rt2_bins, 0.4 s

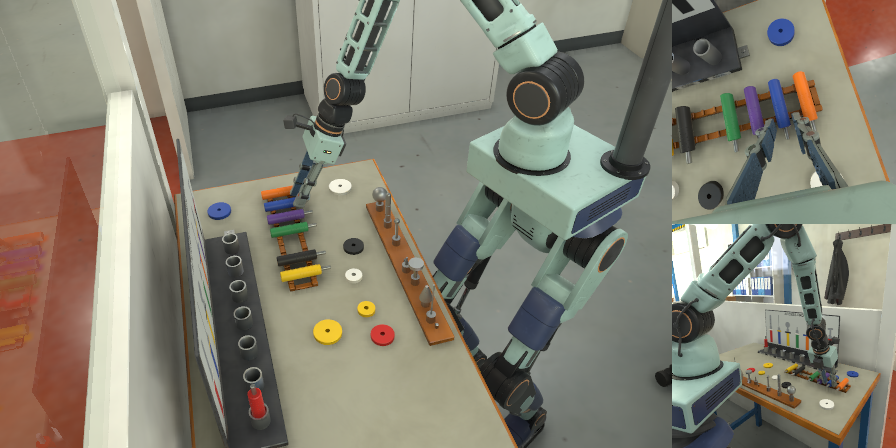R 372 -360 44, 39 -15 -91, -36 -93 0, 31. Base. Camera 891 630 946, -39 -63 -67, -83 56 -4

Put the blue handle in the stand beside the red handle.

0 128 128 122 128 128 128 198 128 128 128
